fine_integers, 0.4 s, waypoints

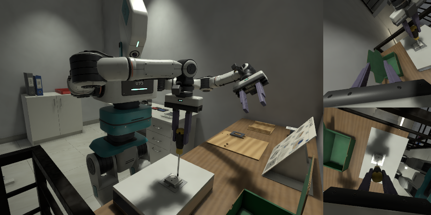R 458 -53 1046, 0 0 -100, -99 -17 0, 33. L 639 141 1183, 39 -78 -48, -81 -5 -58, 50. Base. Camera 784 -521 1296, -66 72 -23, 73 68 4
45823,-5297,104603,-23996,20215,-4,3256,63907,14069,118315,15496,-20242,14765,5039,0,0,0

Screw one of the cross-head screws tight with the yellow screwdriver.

45678,-5443,104891,-30233,8407,28,2261,63873,14075,118357,15482,-20245,14776,5039,-2,-2,-2
